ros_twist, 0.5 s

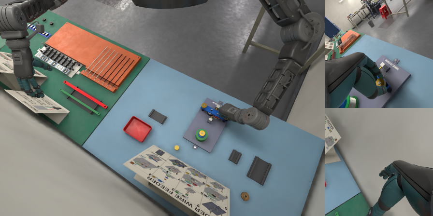R 405 -466 411, 0 0 -100, 100 0 0, 96, tips 15 -12 123, 21 106 124, 4 106 125, -13 107 122. L 401 277 75, 1 0 -100, 72 70 1, 18, tips 19 -30 124, 23 -63 125, 6 -62 125, -10 -43 56. Base. Camera 751 64 974, -40 -12 -91, -6 99 -10

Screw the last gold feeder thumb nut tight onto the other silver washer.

right_twist: {linear: {x: 0.000, y: 0.000, z: 0.000}, angular: {x: 0.00, y: 0.00, z: 0.00}}
right_gripper: {position: 0.096}
right_thumb: {thumb_x: 0.000, thumb_y: 0.000, thumb_z: 0.000}
right_index: {index_x: 0.000, index_y: 0.000, index_z: 0.000}
right_middle: {middle_x: 0.000, middle_y: 0.000, middle_z: 0.000}
right_ring: {ring_x: 0.000, ring_y: 0.000, ring_z: 0.000}
left_twist: {linear: {x: 0.000, y: -0.001, z: 0.002}, angular: {x: 0.00, y: 0.00, z: 0.00}}
left_gripper: {position: 0.028}
left_thumb: {thumb_x: 0.014, thumb_y: 0.081, thumb_z: 0.031}
left_index: {index_x: 0.005, index_y: -0.049, index_z: 0.014}
left_middle: {middle_x: 0.001, middle_y: -0.045, middle_z: 0.016}
left_ring: {ring_x: 0.000, ring_y: 0.000, ring_z: 0.000}
cmd_vel: {linear: {x: 0.000, y: 0.000}, angular: {z: 0.000}}
